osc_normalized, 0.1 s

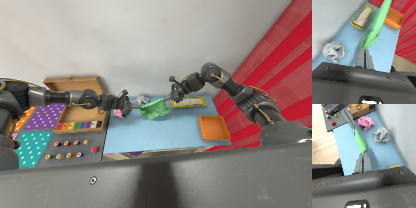R 495 -96 307, 12 63 -77, 98 -18 0, 2. L 496 83 241, 20 -73 -65, -96 -27 0, 2. Base. Head -5 57. Camera 120 -6 838, 54 -5 -84, -9 -100 0

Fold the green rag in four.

[-0.001, -0.015, -0.020, 0.000, 0.000, 0.000, 1.00, 0.000, 0.012, 0.056, 0.044, 0.011, -0.031, 0.99, 0.000, 0.000, 0.000, 0.000, 0.000]
